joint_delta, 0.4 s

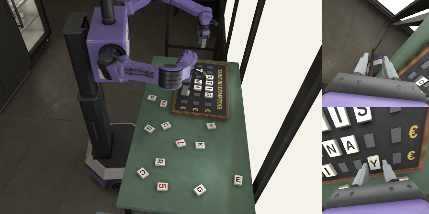R joints 104 35 62 112 -64 -80 -71, 434 -100 869, 0 0 -100, -21 -98 0, 41. L joints 101 47 63 77 76 87 12, 588 324 883, 0 0 -100, 20 -98 0, 41. Torso joints 739. Base. Camera 236 -1225 1896, 4 70 -72, 100 -5 1

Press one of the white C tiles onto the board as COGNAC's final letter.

R545647467617478477532507 L500501500501500499501500
